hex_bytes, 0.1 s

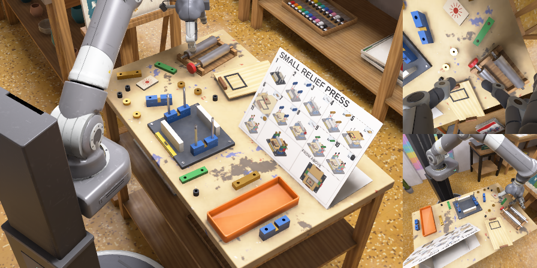R -31 1152 1607, 7 99 -7, 7 7 100, 53, tips 0 -41 176, 30 124 157, 0 35 178, -30 121 160. Base. Camera 1305, 0 71 71, 100 0 0

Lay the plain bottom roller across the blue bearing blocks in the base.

7E68B084F8037866B5B7B80085C8008007E381F8007887F38007E5817800800800
